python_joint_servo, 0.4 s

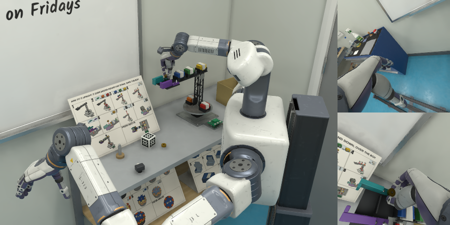R joints 29 105 -26 94 76 -67 51, 446 -658 293, 0 0 -100, 67 -74 0, 12, tips 16 27 125, 15 64 126, 6 45 70, -10 41 62, -21 41 56. L joints 80 55 -52 100 65 -91 36, 599 309 332, 0 0 -100, -100 0 0, 96, tips 15 12 123, 21 -106 124, 4 -106 125, -13 -107 122, -28 -104 102. Torso joints 630. Base. Camera 121 1047 1039, 16 -86 -48, -98 -19 1
right.servo_j([0.504, 1.837, -0.460, 1.642, 1.320, -1.170, 0.882])
right.gripper.move(0.012)
right.move_thumb(0.016, 0.027, 0.125)
right.move_index(0.015, 0.064, 0.126)
right.move_middle(0.006, 0.045, 0.070)
right.move_ring(-0.010, 0.041, 0.062)
right.move_little(-0.021, 0.041, 0.056)
left.servo_j([1.399, 0.966, -0.914, 1.739, 1.139, -1.583, 0.621])
left.gripper.move(0.096)
left.move_thumb(0.015, 0.012, 0.123)
left.move_index(0.021, -0.106, 0.124)
left.move_middle(0.004, -0.106, 0.125)
left.move_ring(-0.013, -0.107, 0.122)
left.move_little(-0.028, -0.104, 0.102)
torso.move(0.630)
base.move(0.000, 0.000, 0.000)

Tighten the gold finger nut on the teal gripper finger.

right.servo_j([0.503, 1.837, -0.459, 1.642, 1.320, -1.172, 0.883])
right.gripper.move(0.010)
right.move_thumb(0.000, 0.030, 0.125)
right.move_index(0.030, 0.062, 0.126)
right.move_middle(0.006, 0.045, 0.069)
right.move_little(-0.022, 0.041, 0.055)
